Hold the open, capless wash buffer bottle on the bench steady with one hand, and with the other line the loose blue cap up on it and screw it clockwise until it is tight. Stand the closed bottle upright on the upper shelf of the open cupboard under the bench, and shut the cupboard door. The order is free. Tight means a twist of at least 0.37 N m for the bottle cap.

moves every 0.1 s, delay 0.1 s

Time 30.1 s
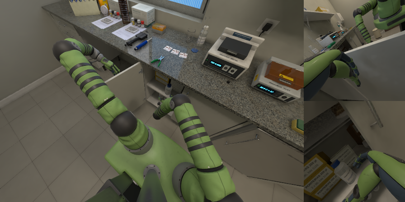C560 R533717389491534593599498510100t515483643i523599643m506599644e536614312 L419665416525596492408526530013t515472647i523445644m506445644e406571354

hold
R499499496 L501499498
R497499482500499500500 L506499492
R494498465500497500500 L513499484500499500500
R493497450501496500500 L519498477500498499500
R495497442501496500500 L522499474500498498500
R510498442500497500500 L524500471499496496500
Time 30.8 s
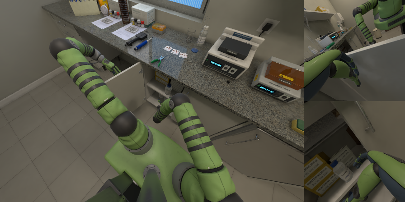C560 R530717377488534593599498514100t515483643i523599643m506599644e533611312 L423665410526596492408527528013t515472647i523445644m506445644e407564350

R526498447500497500500e502495500 L527503468499495495500
R541497453 L531503465499493494500
R546497456500498500500 L534503466499492493500m501500500
R548497457500498500500 L537503467498491492500
R548498458500498500500 L540504469499491492500
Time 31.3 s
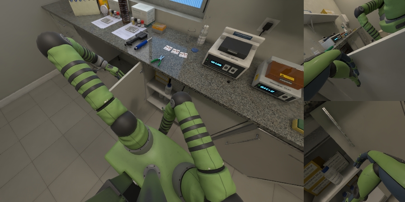C560 R544715354484535592598498518100t515483643i523599643m506599644e538609313 L437666396535594493408535519013t515473647i523445644m506445644e408556343

R545498461 L544504472499491492500
R540498466501499500500e514509504 L546504475499491492500
R533498472501499500500 L548504479499491492500m499499500
R525498478 L548504483500491492500
R515499486 L550505487500491492500
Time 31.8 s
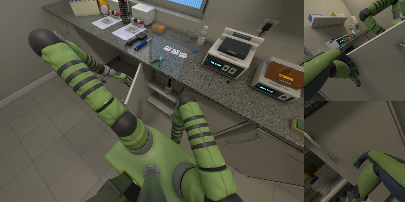C560 R561716339482534592598498520100t515483643i523599643m506599644e544615314 L457669386546589497412546505013t515473647i523445644m506445644e408554341

R507499493500500500500 L550505490500490492500
L551505494501490491500
L550506498501489490500m501500500
L550506502502488489500
L548506505502488489500
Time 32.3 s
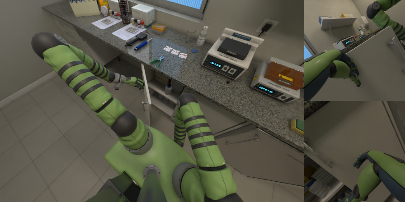C560 R564716336482534592598498520100t515483643i523599643m506599644e545615314 L481672383558581506419558491013t515473647i523445644m506445643e404560344

L541505507502489490500
L533504507502492492500e485533508
L528504506502493493500e472544498
L526504506502494494500e454565484
L523503509502493494500e446584475
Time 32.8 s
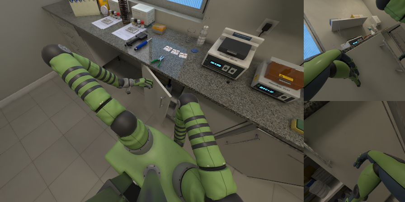C560 R564715336482534592598498520100t515483643i523599643m506599644e545614314 L498674387567573516430569482013t515473647i523445644m507445643e393578345

L522502511503493494500e450595471
L522501512503493494500e463601472
L523502513503493494500e475602474
L522502515502493494500e489601477
L522503515503493494500e499594480
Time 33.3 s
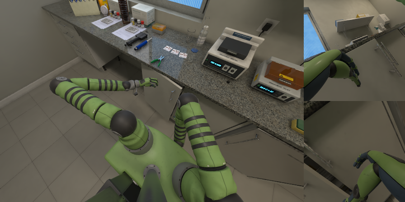C560 R564715337482534592598498520100t515483643i523599643m506599644e545614314 L509675393571566526438575478013t515473647i523445644m507445643e377622334

L521503515503493494500e508586483
L518503513503494495500e513573486
L515502512502494496500e515560489
L512501510502495497500e514545492
L510501508501496497500e512533495
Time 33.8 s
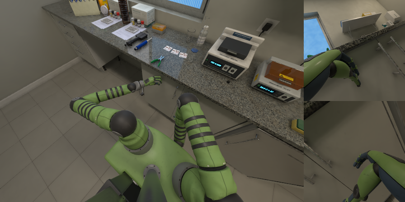C560 R564715337482534592598498520100t515483643i523599643m506599644e545614314 L517676400573559535447581474013t515473647i523445644m507445643e382653328

Le508519497
R500500500
Lm499494504
Lm499493504
Lm499492504
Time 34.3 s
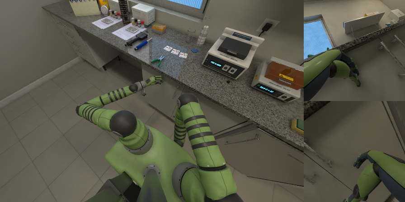C560 R564715337482534592598498520100t515483643i523599643m506599644e545614315 L519675401574556538450583475010t515473647i523445644m506450642e384658326

Lm499491504
Lm499490505
R501500500 Lm499489505
R501501501 Lm499488505
Lm499488505
Lm498487505
Lm498486505
hold
Lm499485505
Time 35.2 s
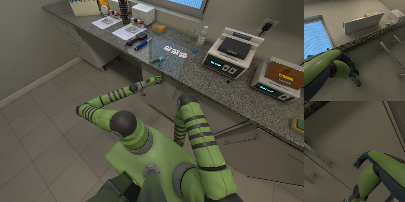C560 R564715337482534592598498520100t515483643i523599643m506599644e546614315 L519675401574556538450583475011t515473647i523445644m506448643e384658326

L499500501t500506500i500494500m498478505
L492499495t500512500i500489500m498472504e493492493
L483496486t500517499i500484500m497466502e487486483
L477493478t500518499i500483500m498463499e481480474
L473492473t500518498i500482500m498467495e480477469
L473492473t500513498m502496498e481477467
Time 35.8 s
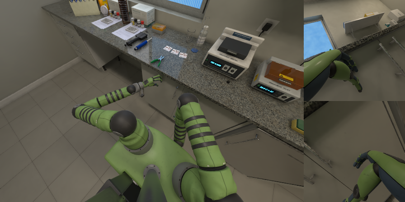C560 R564716337482534592598498520100t515483643i523599643m506599644e545614314 L512675396573557538449582474059t515492646i523426644m503409644e378653317

R500499499 L476494476m503511500e484479470
L480495479500501500500m503516502e487481475
L486496485e491485483
Lm500503500e495490492
L498498497
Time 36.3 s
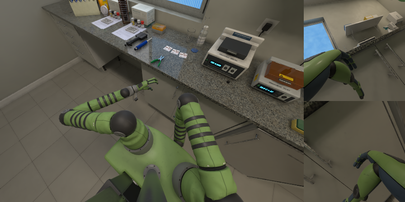C560 R564715337482534592598498520100t515483643i523599643m506599644e545614315 L503672387573557537449582474069t515501645i523417644m506416644e373646307

hold
hold
hold
L500499499
hold
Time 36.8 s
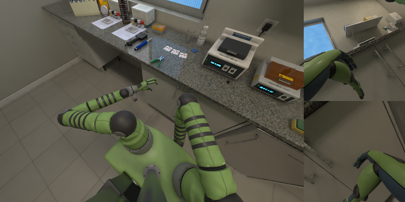C560 R564716337482534592598498520100t515483643i523599643m506599644e545615315 L503673387573557537449582474069t515501645i523417644m506416644e373646307

hold
hold
hold
hold
hold
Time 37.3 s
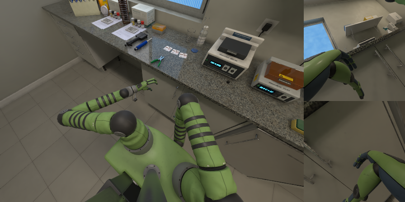C560 R564716337482534592598498520100t515483643i523599643m506599644e545615315 L502673387573557537449582474069t515501645i523417644m506416644e373645307

done
